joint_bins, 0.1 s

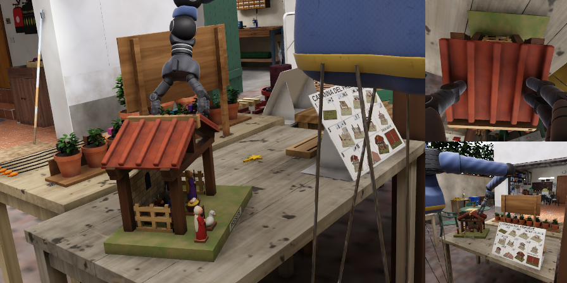R joints 89 29 -108 98 -55 17 -49, 701 11 271, -23 38 -90, -86 -51 1, 109, tips 0 -67 177, 15 65 178, -15 65 178. Torso joints 912. Base. Camera -355 817 554, 73 -64 -26, -67 -73 -9

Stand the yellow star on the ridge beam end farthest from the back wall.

131 130 129 129 126 131 127 182 128 128 128 128 128 128 128 128 128 128 128 128 128
